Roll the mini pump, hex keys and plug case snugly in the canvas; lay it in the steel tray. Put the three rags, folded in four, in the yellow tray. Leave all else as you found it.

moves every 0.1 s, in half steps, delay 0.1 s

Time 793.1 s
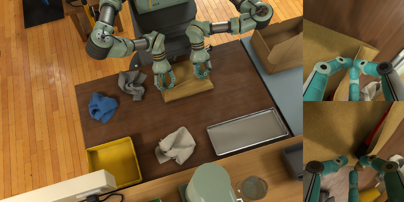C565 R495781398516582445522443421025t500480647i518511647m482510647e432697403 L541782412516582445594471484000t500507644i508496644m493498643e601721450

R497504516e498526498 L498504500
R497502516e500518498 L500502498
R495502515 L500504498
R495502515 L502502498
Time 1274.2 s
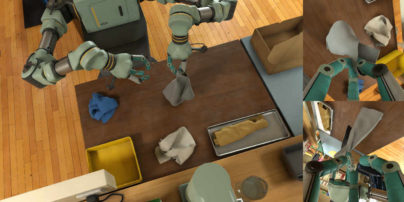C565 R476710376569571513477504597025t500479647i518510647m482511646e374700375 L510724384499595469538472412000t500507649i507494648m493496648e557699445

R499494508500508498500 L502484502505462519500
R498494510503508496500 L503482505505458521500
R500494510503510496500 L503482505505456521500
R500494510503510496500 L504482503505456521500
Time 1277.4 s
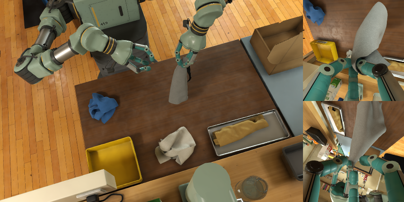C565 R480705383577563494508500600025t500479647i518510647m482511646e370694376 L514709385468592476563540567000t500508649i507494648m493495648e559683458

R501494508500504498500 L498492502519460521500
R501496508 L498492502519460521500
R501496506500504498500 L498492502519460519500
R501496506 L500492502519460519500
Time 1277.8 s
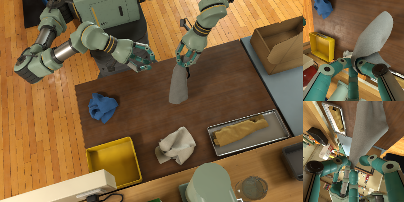C565 R481705384577563493510500600025t500479647i518510647m482511646e371693376 L514708386463590478543538582000t500508649i507494648m493495648e559682459

R501494508498504498500 L498492502519460519500
R501494508 L498492502519460521500
R501494508498504498500 L498492502519460521500
R501496506 L498492502519460521500
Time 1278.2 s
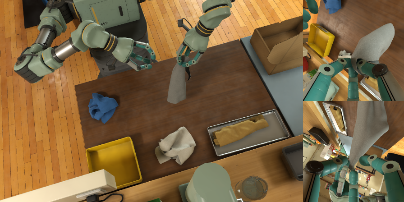C565 R481704385578562491512500599025t500479647i518510647m482511646e371693377 L513707385458588478520532592000t500508649i507494648m493495648e560681460

R501496506500504498500 L500492502519460521500
R501496506 L498494502519460521500
R501494508500504498500 L500494502517460519500
R501494508 L498494502517460519500
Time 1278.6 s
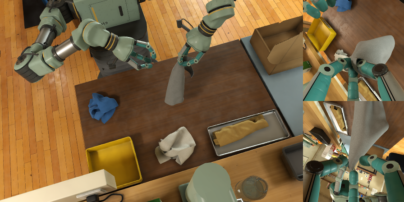C565 R482704386578561490513500599025t500479647i518510647m482511646e372692377 L514707385453585478496523597000t500508649i507494648m493495648e560681462

R501494508500504498500 L497492504517460519500
L497492504517462519500
R499496506 L497494504514472514500
hold
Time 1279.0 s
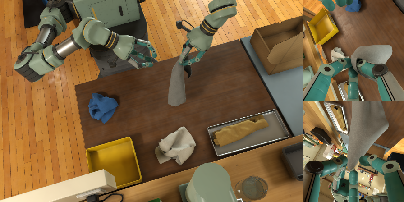C565 R482703387578561488515500599025t500479647i518510647m482511646e372691377 L514706386449583475474513596000t500508649i507494648m493495648e561681464

L498496502
hold
hold
hold
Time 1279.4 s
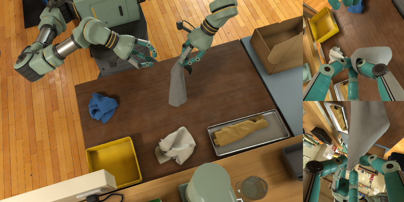C565 R482703387578561488515499599025t500479647i518510647m482511646e372691377 L514706385448582475470510595000t500508649i507494648m493495648e561681465

hold
hold
hold
hold
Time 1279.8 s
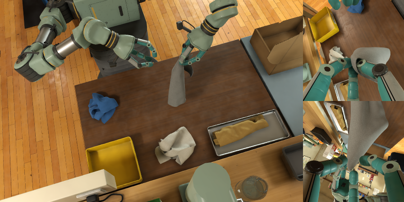C565 R482703387579561488515499599025t500479647i518510647m482511646e372691377 L514706386448582475470510595000t500508649i507494648m493495648e561681465

hold
hold
hold
hold
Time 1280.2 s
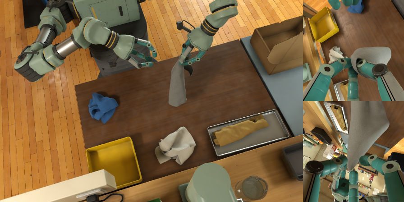C565 R482703387579561488515499599025t500479647i518510647m482511646e372691377 L514706385448582475470510595000t500507649i507494648m493495648e561681465

hold
hold
hold
hold
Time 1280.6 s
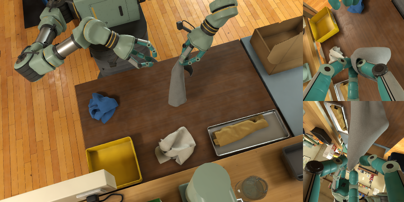C565 R482703387579561488515499599025t500479647i518510647m482511646e372691377 L514706385448582475470510595000t500507649i507494648m493495648e561681465

hold
hold
hold
hold
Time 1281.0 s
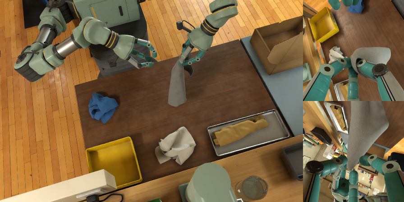C565 R482703387579561488515499599025t500479647i518510647m482511646e372691377 L514706385448582475470510595000t500507649i507494648m493495648e561681465

hold
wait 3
R483502493501502504500 L492496499499498496500t500491496i491507495m509506495
R466508486503502509500 L488496496495496491500t500484491i483512488m518511488
R453514480504504513500 L483494493494496489500t500476485i474517479m526516479
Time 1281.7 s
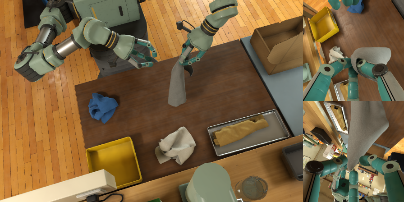C565 R482703387578561488515499599025t500479647i518511647m482511646e372691377 L514706385449582475469510595000t500507649i507494648m493495648e561681465

R447516479504502515500 L481494491494496487500t500473482i470519474m530518474
R445516477505502517500 L481494491494496485500m530518475
R445516477505502517500 L481494491494494485500
R445516477505504517500 L483496491494494485500i473519476
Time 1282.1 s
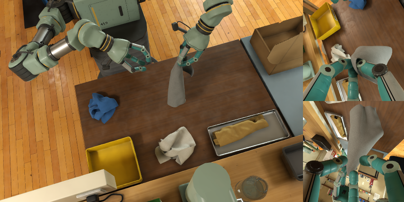C565 R475706383573567488517499599025t500479647i518511647m482511646e367690378 L512705384454584471468515594000t500507648i504494647m494495648e560679464

R445518477505504517500 L483496493492494485500
R445518477506504515500 L483494493492496485500
R447518477506502515500 L481494493492496485500
R445518477505502517500 L481496491494496485500
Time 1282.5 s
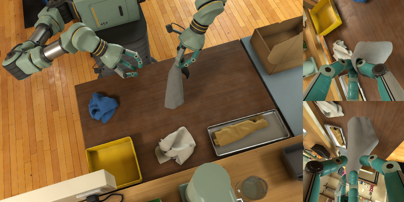C565 R467709379567573489519497598025t500479647i518510647m482511646e361689379 L510705382462587467467521592000t500507648i504494647m494496648e559676463

R447516477505502517500 L481496491494496485500
R445516477503502517500 L483496491494494485500
R447516477504504515500 L481494491494494487500
R452522474506504515500 L474496486496496489500
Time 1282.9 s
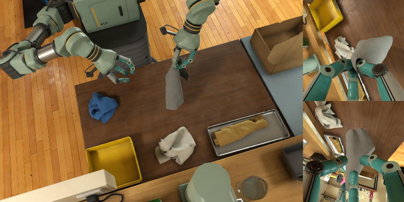C565 R458713375560579491520496598025t500479647i518510647m482511646e356689380 L507705380470588464467526591000t500507648i504494647m494495648e557673462

R455528468506506515500 L463496482
R460532463506508515500 L456498474
R462534461505510517500 L452498472
R464534461505510517500 L452498472
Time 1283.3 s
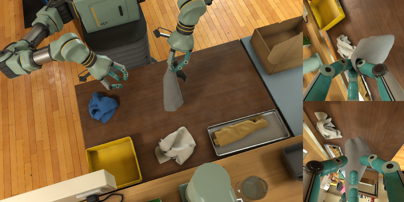C565 R451717371554584491523495597025t500479647i518510647m482511646e353690380 L503705378475589462466529590000t500507648i504494647m494495648e553671458

R464532463506510515500 L452498474
R464532463504508515500 L452496474
R464534463504508515500 L452496474
R464534463506508515500 L452496474
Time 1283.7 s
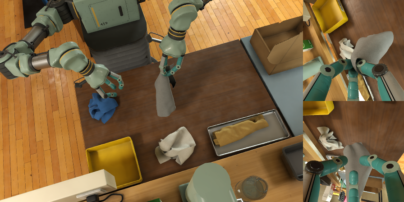C565 R445723365546588491529494596025t500479647i518510647m482511646e352690381 L496705373475589462466529590000t500507648i504494647m493495648e549669452

R464534463506510515500 L452498474
R464534461506510515500 L452498474
R464534461504510515500 L452496474
R464534461504510515500 L452496474
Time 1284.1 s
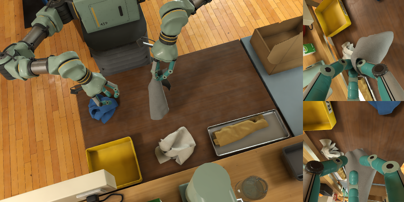C565 R440728359538592492534494594025t500479647i518510647m482511646e351692380 L489705368475589462466529590000t500507648i504494647m493495648e544667447

R466534464504508515500 L454498474
R476532472504506513500 L461502479
R489528482 L470508485
R500526490 L477512490
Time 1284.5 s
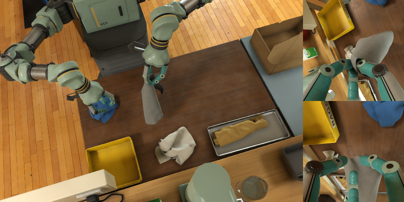C565 R434734353531595493538495592025t500479647i518510647m482511646e351693380 L481705364475589462466529590000t500507648i504494647m493495648e539666442

R507524493 L483514493
R509524493 L483514493e488504486
R509524493 L485514493
R509522495 L488514498
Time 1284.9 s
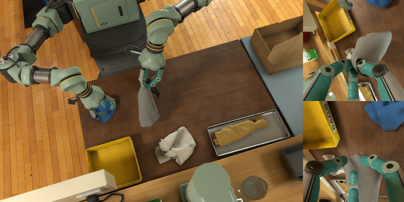C565 R435738351529595493539495592025t500479647i518510647m482511646e353695379 L478707362475589462466529590000t500507648i504494647m493495648e537666439

R511520498 L493516503
R510518500 L499516508
R512520500 L502516511
R512520500 L502516512
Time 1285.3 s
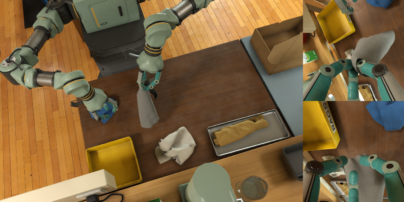C565 R436742350529595493539495592025t500479647i518510647m482511646e354698378 L477710362475589462466529590000t500507648i504494647m493495648e536667439

R512518500 L504516513
R516518503500502502500 L507518519
R521516508501504504500 L512520526
R527516511503506509500 L515520533
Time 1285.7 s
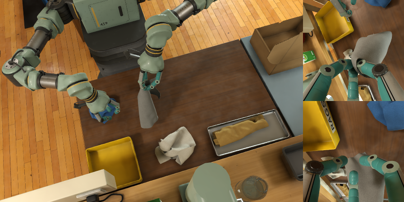C565 R438745349529595493539495592025t500479647i518510647m482511646e355700378 L477713363475589462466529590000t500507648i504494647m493495648e538668439

R529516511503506509500 L516520535
R531516511504506511500 L518520536
R529516511504506511500 L516522535
R529516511504506511500 L516522535
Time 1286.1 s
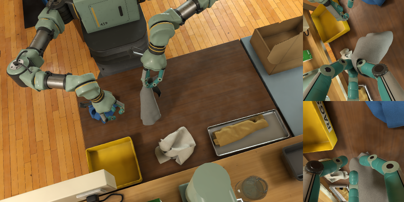C565 R442748351525597494542495591025t500479647i518510647m482511646e361699377 L480717368475589462466529590000t500507648i504494647m493495648e542670443

R529516511502506511500 L516522535
R529516509502506511500 L516522535
R529514511503506509500 L516522535
R529516509505506509500 L516522537
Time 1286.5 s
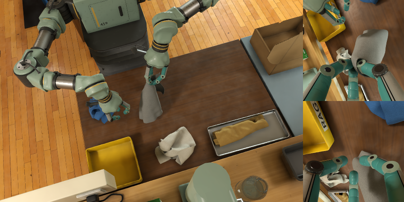C565 R447751352519598495545496589025t500479647i518510647m482511646e368698376 L483720373475589462466529590000t500507648i504494647m493495648e547671446

R529516511505504509500 L516522535
R527514511503504509500 L516522535
R525512510503502509500 L516522535
R523510510 L516520535
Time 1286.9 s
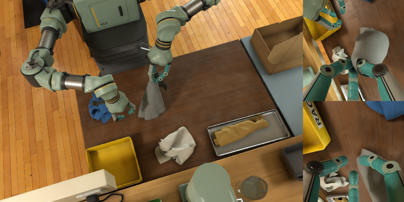C565 R451754353514599497548496588025t500479647i518510647m482511646e375698375 L485724378475589462466529590000t500507648i504494647m493495648e551674450

R521510510501500506500 L516520535
R520510512 L516520535
R521510510501500506500 L514520537
R521510510 L516520535
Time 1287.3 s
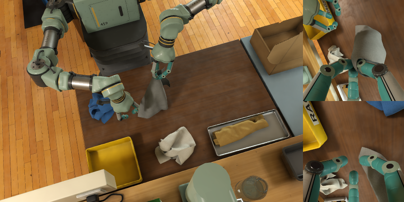C565 R455756354510599498548497588025t500479647i518510647m482511646e381698375 L488728383475589462466529590000t500507648i504494647m493496648e554676454

R519510509501500506500 L514520535
R513506508 L510514526
hold
hold
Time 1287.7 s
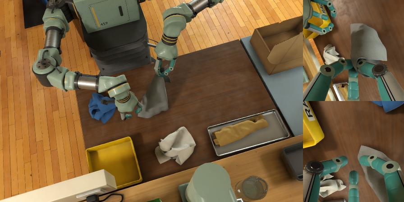C565 R458758356507600498548498588025t500479647i518510647m482511646e385699376 L491731388475589462466529590000t500507648i504494647m493496648e558679459

R498498502
L498498502
hold
hold
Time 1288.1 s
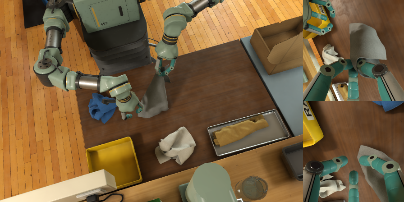C565 R458758356507600498548498588025t500479647i518510647m482511646e386699376 L491732389475589462466529590000t500507648i504494647m493496648e558679459

hold
hold
hold
R503502505 L502504512
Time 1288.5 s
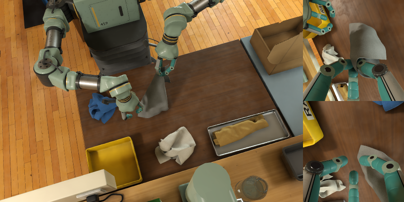C565 R458758356507600498548498588025t500479647i518510647m482511646e386699376 L491732389475589462466529590000t500507648i504494647m493496648e558679459

R511504506502500502500 L509512522
R517508509501500504500 L513518531
R521510510501500506500 L516520535
R520510512501500506500 L516520535
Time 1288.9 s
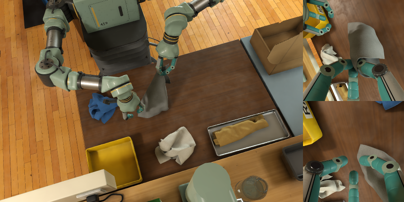C565 R460759356506600499548498588025t500479647i518510647m482511646e388699376 L493733391475589462466529590000t500507648i504494647m493496648e560680461

R521510510501500506500 L516520535
R519510509 L514520535
R519510509501500504500 L514520535
R519510509501500504500 L514520535
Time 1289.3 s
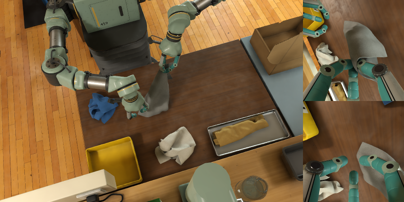C565 R463761358502600500548499588025t500479647i518510647m482511646e393699377 L496737396475589462466529590000t500507648i504494647m493496648e563683466

R519510509501500506500 L515520533
R515506509 L510514526
hold
hold
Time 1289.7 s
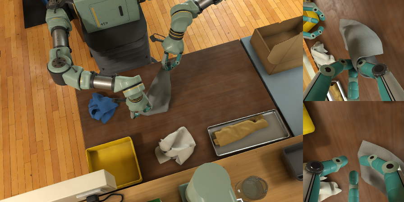C565 R466763359500600500548500588025t500479647i518510647m482511646e398700378 L498740401475589462466529590000t500507648i504494647m493496648e565687471

hold
hold
hold
hold
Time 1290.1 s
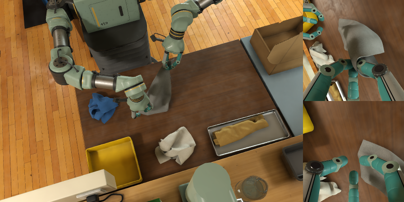C565 R467763359499600500548500588025t500479647i518510647m482511646e399700378 L498741402475589462466529590000t500507648i504494647m493496648e566687471

hold
hold
hold
hold
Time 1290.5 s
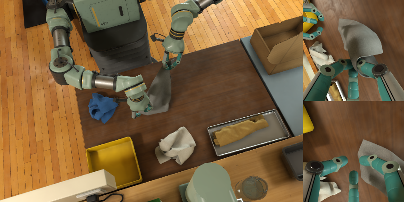C565 R467763359499600500548500588025t500479647i518510647m482511646e399700378 L498741402475589462466529590000t500507648i504494647m493496648e566687471

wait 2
L498498502
Rt500489500i494497501m506496501
hold
Rt500488500i494496501
Rt500489500i493495499m507496499
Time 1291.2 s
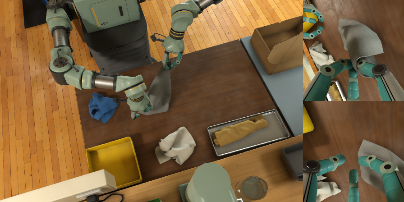C565 R467763359499600500548500588026t500471647i515509648m486509647e399700378 L498741402475589462466529590000t500507648i504494647m493496648e566687471

Ri494496499m506496499
hold
hold
hold
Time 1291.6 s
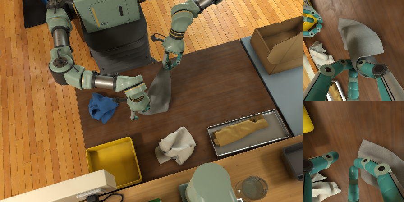C565 R467763359499600500548500588022t500461647i508504647m492504647e399700378 L498741402475589462466529590000t500507648i504494647m493496648e566687471

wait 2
R500508510500514500500
R503518519500528500500
R504528527500540500500
R505532531500544500500
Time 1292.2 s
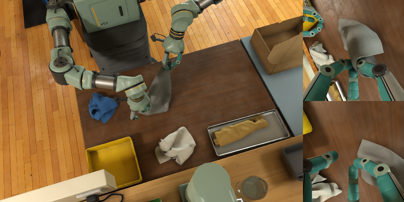C565 R467764360499600500553500585021t500460647i508504647m493504647e399700378 L498741402475589462466529590000t500507648i504494647m493496648e566687471

R505532531500544498500
R505534531500546500500
R505532531500546500500
R507534532500546500500
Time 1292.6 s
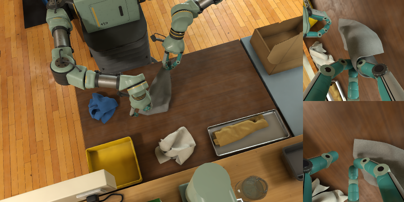C565 R468770364499600500571500570021t500460647i508504647m493504647e400701378 L498741402475589462466529590000t500507648i504494647m493496648e566687471

R507532532500544500500
R507534532500542498500
R504534525500532500500
R503534519e512516502
